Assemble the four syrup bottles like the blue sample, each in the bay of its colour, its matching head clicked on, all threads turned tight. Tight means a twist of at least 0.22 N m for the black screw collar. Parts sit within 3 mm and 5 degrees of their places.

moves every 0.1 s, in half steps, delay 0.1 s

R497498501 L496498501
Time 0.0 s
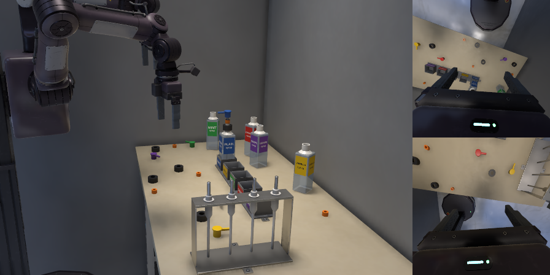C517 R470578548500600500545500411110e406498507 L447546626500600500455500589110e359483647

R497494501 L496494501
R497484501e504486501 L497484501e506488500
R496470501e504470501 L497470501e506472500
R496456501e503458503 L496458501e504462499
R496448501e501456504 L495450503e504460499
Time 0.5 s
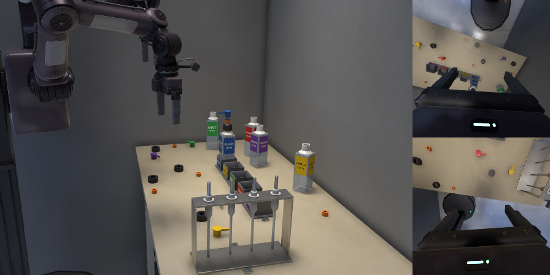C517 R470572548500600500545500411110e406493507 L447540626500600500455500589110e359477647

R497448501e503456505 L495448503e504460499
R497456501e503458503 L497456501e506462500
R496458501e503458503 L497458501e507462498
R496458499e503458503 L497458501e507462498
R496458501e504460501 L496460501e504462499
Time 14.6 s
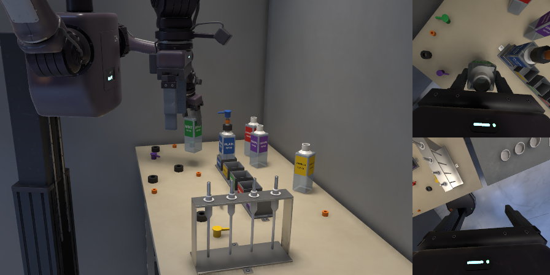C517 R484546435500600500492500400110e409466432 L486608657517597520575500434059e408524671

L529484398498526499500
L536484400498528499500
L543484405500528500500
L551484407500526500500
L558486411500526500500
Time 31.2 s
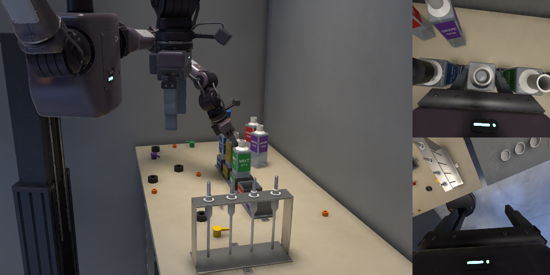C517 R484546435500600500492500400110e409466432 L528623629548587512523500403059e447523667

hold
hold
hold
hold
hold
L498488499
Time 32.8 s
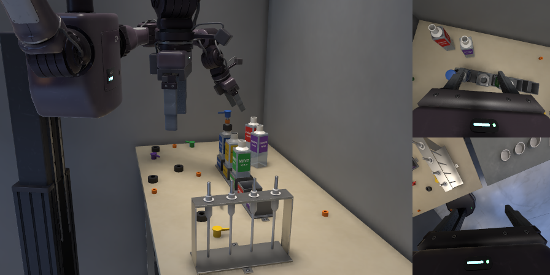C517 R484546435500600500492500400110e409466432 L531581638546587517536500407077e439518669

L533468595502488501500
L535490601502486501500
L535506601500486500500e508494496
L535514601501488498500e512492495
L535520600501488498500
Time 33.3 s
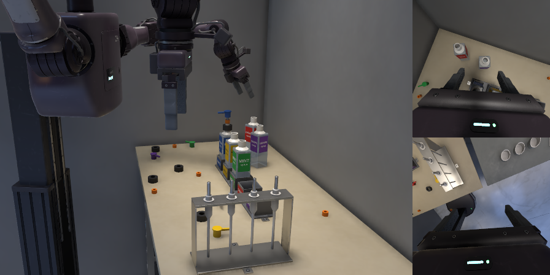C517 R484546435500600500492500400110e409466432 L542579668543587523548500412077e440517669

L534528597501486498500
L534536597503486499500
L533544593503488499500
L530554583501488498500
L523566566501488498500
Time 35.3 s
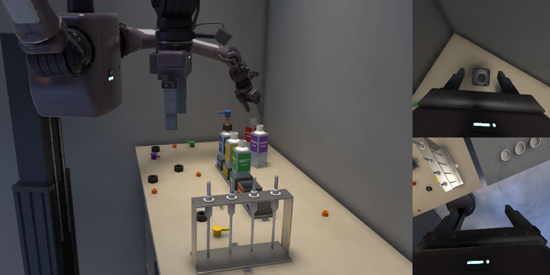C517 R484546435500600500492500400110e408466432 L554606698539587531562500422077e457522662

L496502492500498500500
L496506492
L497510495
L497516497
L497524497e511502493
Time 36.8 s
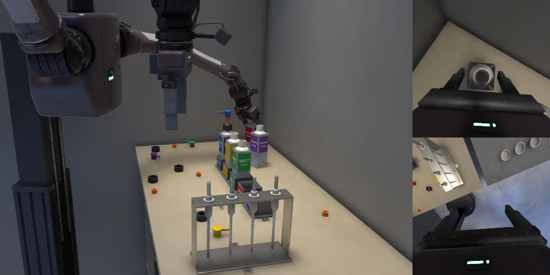C517 R484546435500600500492500400110e408466432 L554625697538587531563500422077e462528659

hold
hold
L496498499500500500478
hold
hold
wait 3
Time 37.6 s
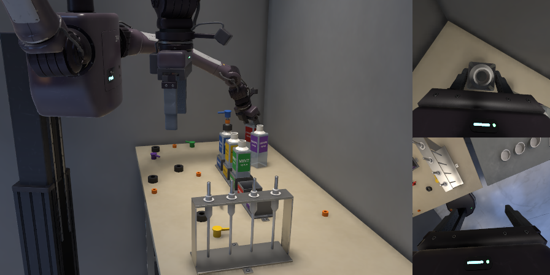C517 R484546435500600500492500400110e408466432 L553625697538587531563500422059e462528659

L498494499
L498480499500500500494
L499458497
L501428496501502498500
L504402495501504498500
L512392489500504500500
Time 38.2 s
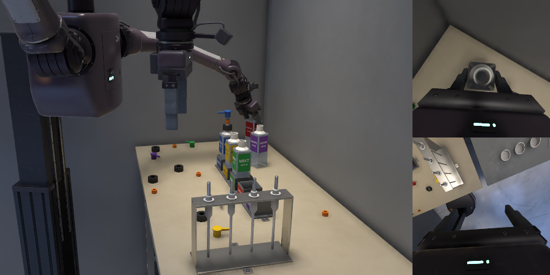C517 R485546435500600500492500400110e408466432 L554614697539587531562500422059e458523662

L520392483500506500500
L531396474500508500500
L538402466499508502500e532466479
L549410453500508500500e545464470
L553420439502508501500
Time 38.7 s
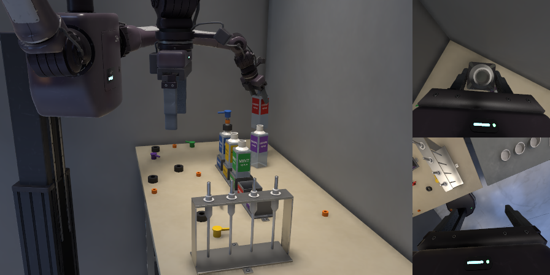C517 R484546435500600500492500400110e409466432 L562586690541587528557500418059e462514659

L554436425502510501500
L550450415501510498500
L545466405501508498500
L539478399500508500500
L530488394500508500500
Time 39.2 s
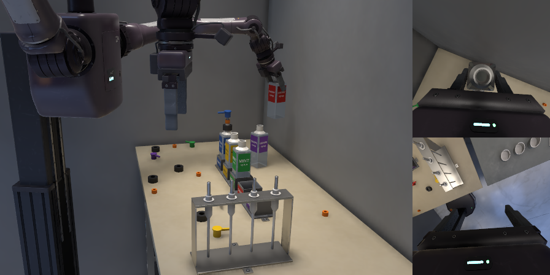C517 R484546435500600500492500400110e408466432 L578572665544587524549500413059e473509649

L522498394500508500500
L512504390498508499500
L502510389498508499500e523496474
L493516391500508500500
L484518392500508500500
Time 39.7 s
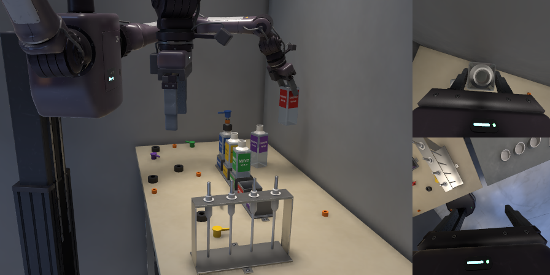C517 R484546435500600500492500400110e408466432 L581574635545587521542500409059e478508643

L475522393500510500500
L470524396500510500500
L460528401500508500500
L453530405500508500500
L445532409498508499500e511504487
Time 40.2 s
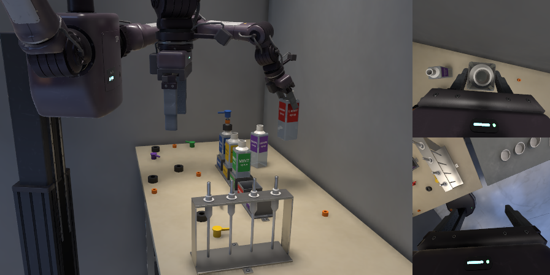C517 R484546435500600500492500400110e408466432 L573581609547586518535501406059e481510640

L437534415497508501500
L430534423499508502500
L424538429500510500500
L421544439500510500500
L420550449500508500500
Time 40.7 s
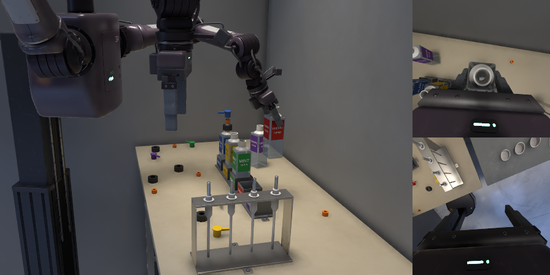C517 R484546435500600500492500400110e408466432 L552592586548587513526500403059e482513638

L428556462500506500500
L438560476
L462550488499502502500
L482536496
L495516503
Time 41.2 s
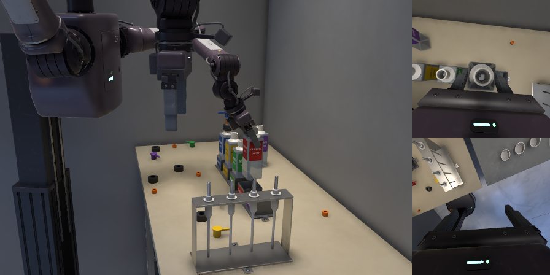C517 R484546435500600500492500400110e408466432 L539606579548587512523500403059e484520637

L497504503
hold
hold
hold
hold
L498498506
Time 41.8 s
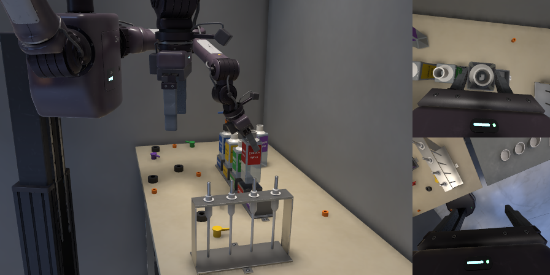C517 R484546435500600500492500400110e408466432 L539607579548587512523500403059e483520637

hold
hold
hold
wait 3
L497506501
L496514499
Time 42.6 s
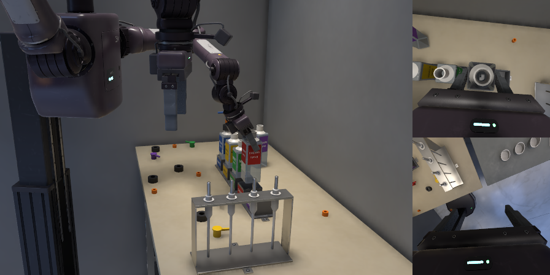C517 R484546435500600500492500400110e408466432 L539608580548587512523500403059e483520638

L496522499
L497528501e503508490
L497538503
L497542501
L497540501
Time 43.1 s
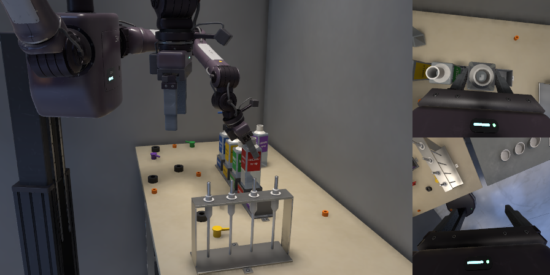C517 R484546435500600500492500400110e408466432 L539616580548587512523500403059e484524636

L497532501
L497524501
L496518501
L497508501
hold
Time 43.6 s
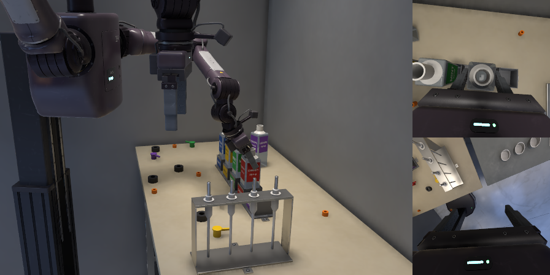C517 R484546435500600500492500400110e408466432 L539623580548587512523500403059e485527635

hold
L497498501500500500518
hold
hold
hold
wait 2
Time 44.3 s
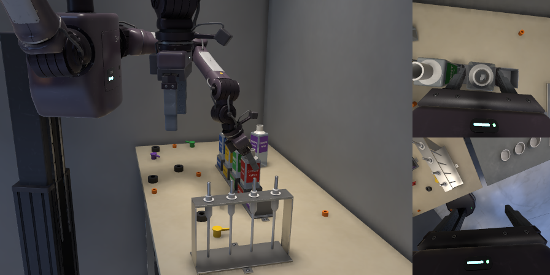C517 R484546435500600500492500400110e408466432 L539623580548587512523500403077e485527635

L499490502
L499476502
L499452502
L497426503500502500500
L500412515499510502500e484456529
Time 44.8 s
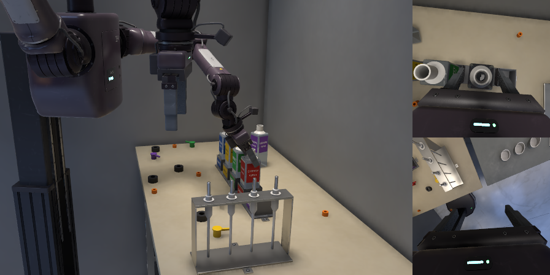C517 R485546435500600500492500400110e408466432 L539616580548587511523500403077e483523637

L504412533498524506500e463450551
L509424556498532508500e443464568
L513444576500534506500
L516462589500536506500
L517472592499536508500
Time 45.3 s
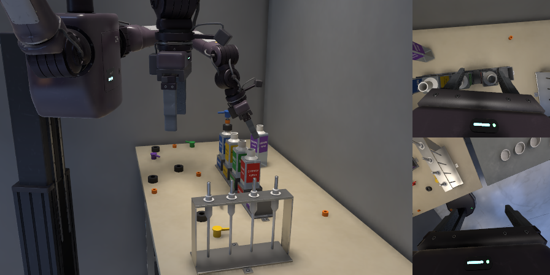C517 R484546435500600500492500400110e408466432 L542596593545589499498500400077e468515655

L518480594501536509500
L518482594502538507500
L516486593502538507500
L516488595504536508500
L517490598504536506500e501486498
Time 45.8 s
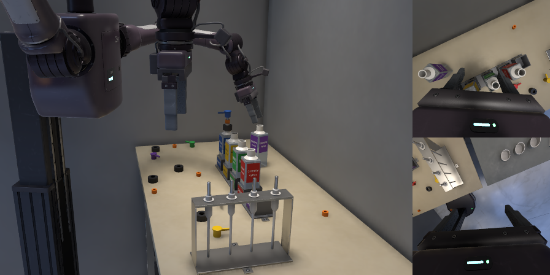C517 R484546435500600500492500400110e409466432 L548591622534593485460500408077e457515662

L516494595504536506500e511486493
L516498595504536506500
L516504595504536506500
L516510595506536506500
L514522595506536506500
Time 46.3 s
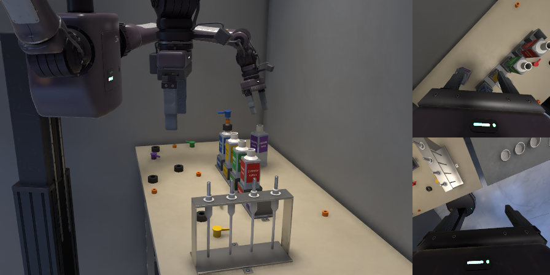C517 R484546435500600500492500400110e408466432 L553592649522595479432499427077e464512657

L512538580507534504500
L509556556506530502500
L505556531506520502500
L498542514504510499500
L495524503
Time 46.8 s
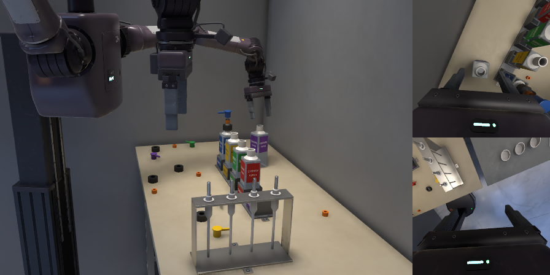C517 R485546435500600500492500400110e408466432 L556605662514597478416500445077e478518645

L493508502
hold
hold
hold
hold
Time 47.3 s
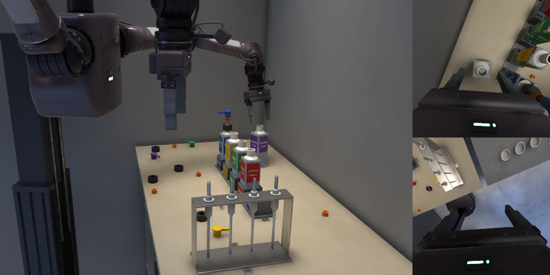C517 R484546435500600500492500400110e408466432 L556606662514597479417500445077e478519645

hold
L495496496
hold
L495498496
hold
